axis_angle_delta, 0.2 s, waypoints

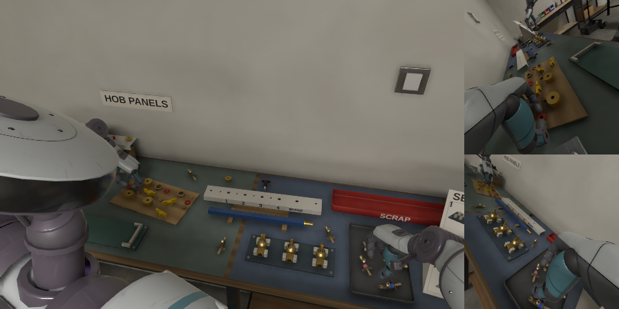R 689 -323 97, 3 12 -99, 70 70 11, 28, tips 21 24 153, 22 91 155, 9 54 93. L 605 577 11, 0 0 -100, -34 94 0, 6, tips 24 -38 134, 27 -74 136, 9 -54 82. Base. Camera -62 -386 954, 66 47 -59, 56 -83 -3

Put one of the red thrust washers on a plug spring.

right position: 0.0 0.0 0.1; gripper: 2.7; thumb: 0.0 0.1 0.0; index: 0.0 -0.1 0.0; middle: 0.0 0.0 0.0
left position: 0.0 0.0 1.5; gripper: 0.0; thumb: 0.0 -0.5 -0.2; index: 0.1 0.5 -0.2; middle: 0.0 -0.1 -0.2
base: 0.0 0.0 0.0
